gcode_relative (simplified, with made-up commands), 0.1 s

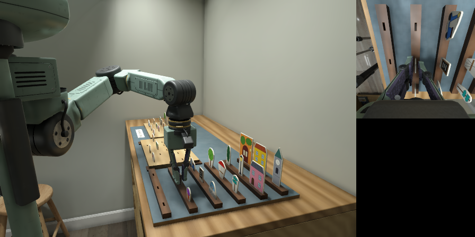R 465 -250 56, 0 0 -100, 71 -70 0, 12. Base. Camera -54 -545 369, 84 49 -23, 50 -87 -1

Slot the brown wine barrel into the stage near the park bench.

G91 G1 X0.0 Y0.0 Z0.0 A0.0 B0.0 C0.0 S0.0
